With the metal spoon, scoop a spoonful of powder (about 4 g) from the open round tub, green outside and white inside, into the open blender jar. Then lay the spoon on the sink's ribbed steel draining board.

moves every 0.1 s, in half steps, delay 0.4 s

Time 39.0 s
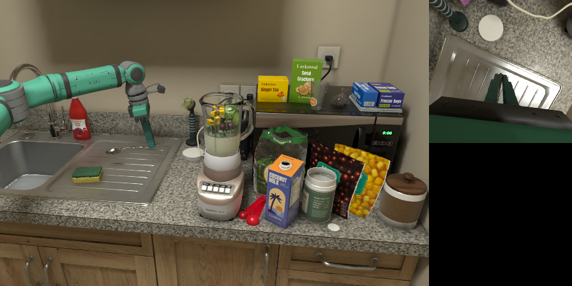C525 R435638525512599504513503401012e359568450

R500528502
R502514500
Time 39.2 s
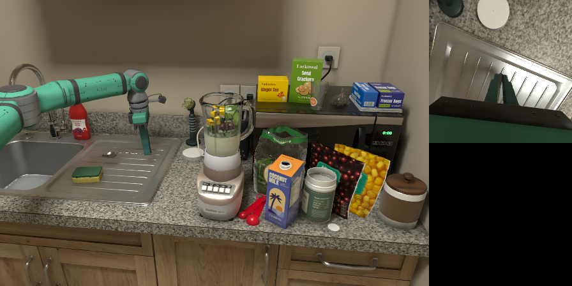C525 R429648528504600501511501401012e366571452

R502504500
hold
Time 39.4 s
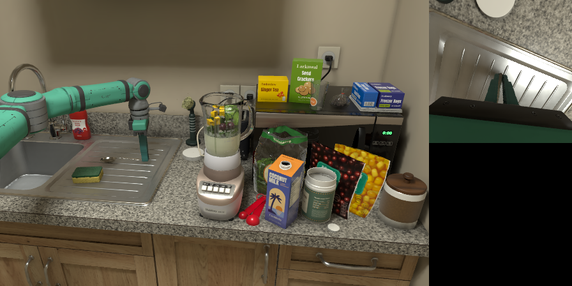C525 R427654530501600499510499401012e370575452

hold
hold
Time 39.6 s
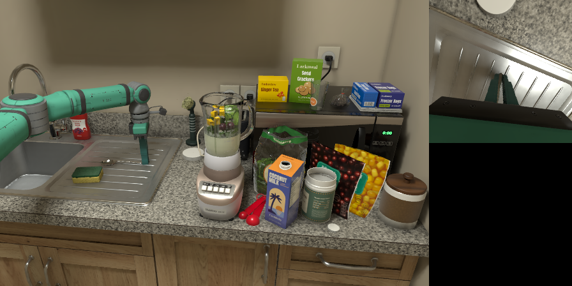C525 R427657530500600500510500401012e370577452

R500500500500500500520
hold
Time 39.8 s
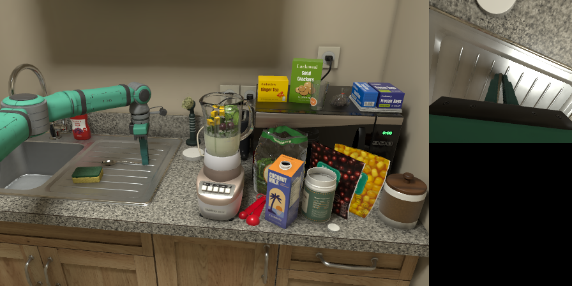C525 R427657530500600500510500401012e370578452

hold
hold
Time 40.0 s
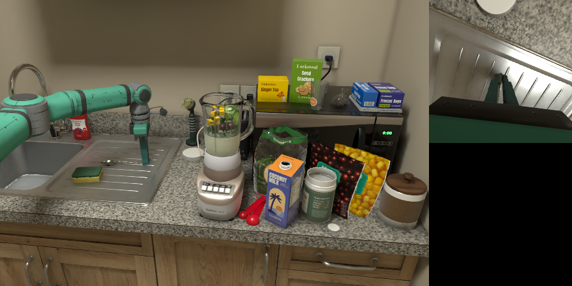C525 R428657530500600500510500401012e370578452

R500496500
R500488500
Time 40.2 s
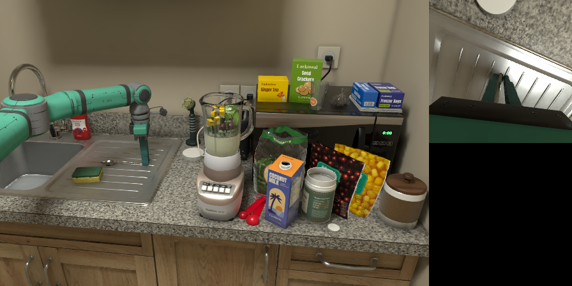C525 R428658530500600500510500401031e370578452

R500476500500500500505
R498456498
R499436494500500500520e490462498
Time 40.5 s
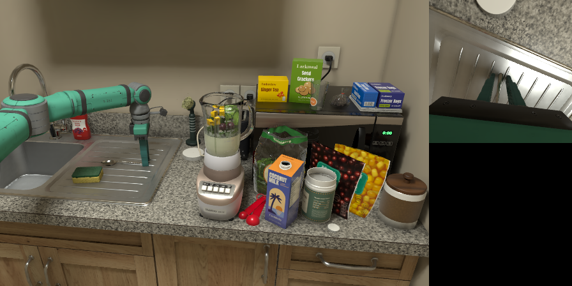C525 R428658530500600500510500401032e370578452

R498422486e483452495
R497414479500500500520e479450495
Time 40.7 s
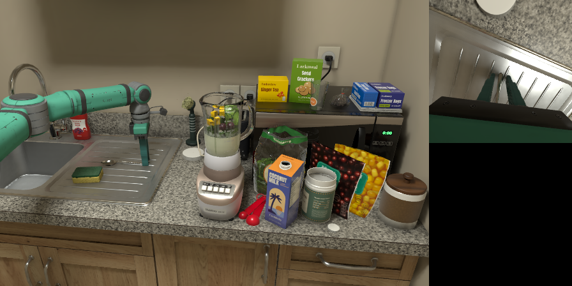C525 R428656530500600500510500401032e370577452

R496414475e475452492
R498420473498500500507e479456493
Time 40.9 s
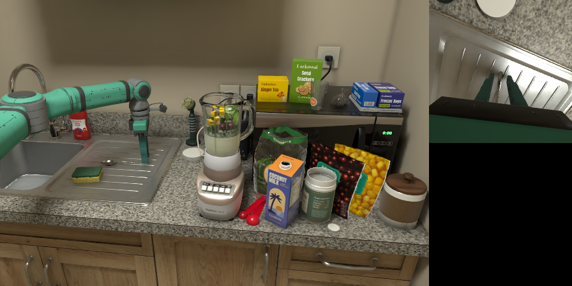C525 R427652530500600500510500401037e369575452

R497440479498500500500e487466494
R498462488
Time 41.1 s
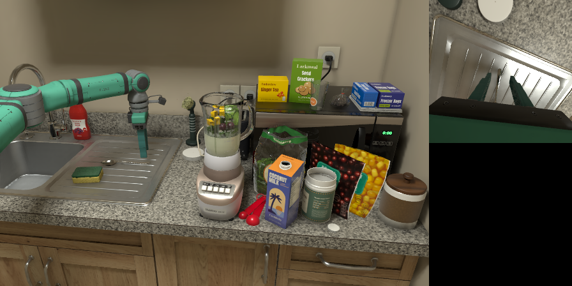C525 R427644528500600500510500401053e368570452

R501482494
R500494498
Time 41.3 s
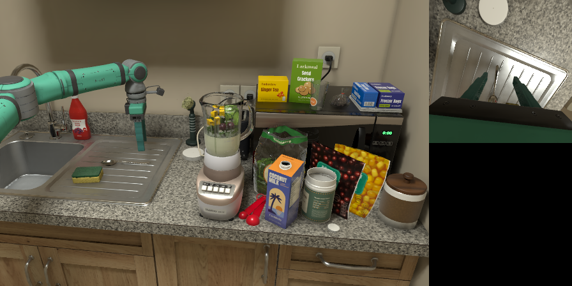C525 R427634526500600501510501401073e365564451

hold
hold
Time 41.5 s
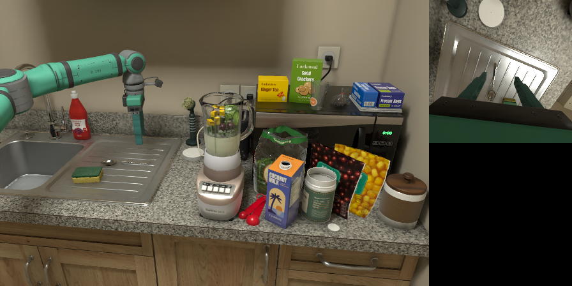C525 R427627523500600500510500401080e363560450

hold
hold
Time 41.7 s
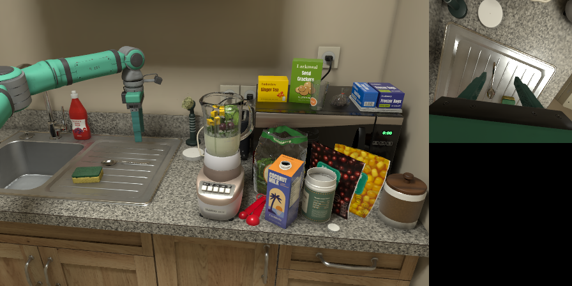C525 R427625522500600500510500401080e362559450

hold
hold
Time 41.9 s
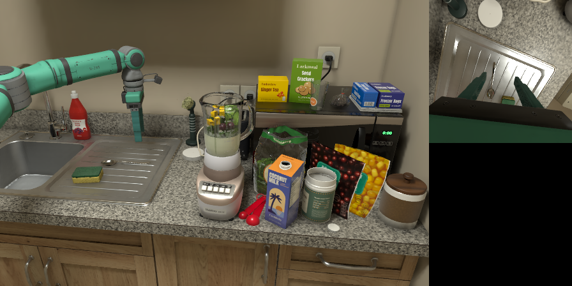C525 R427625522500600500510500401080e362559450

hold
hold
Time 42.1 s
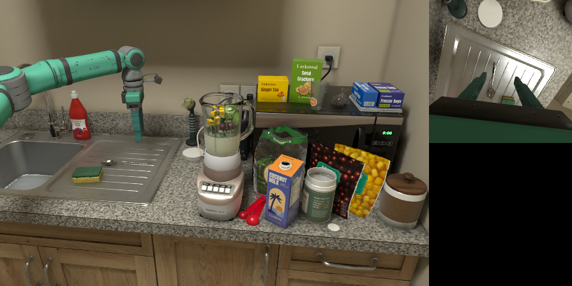C525 R427625522500600500510500401080e362559450

hold
hold
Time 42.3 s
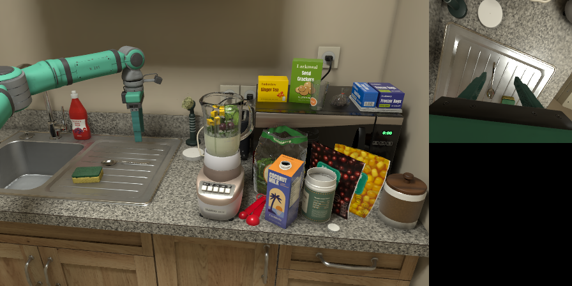C525 R427625522500600500510500401080e362559450

hold
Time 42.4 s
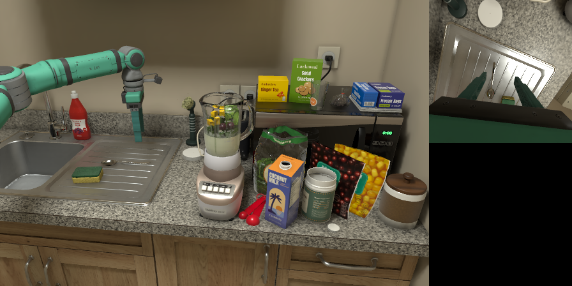C525 R427625522500600500510500401080e362559450

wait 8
R500500500
R502500500
hold
R502500500
hold
R500498498
hold
R498500502
R496500501
R496500501
done
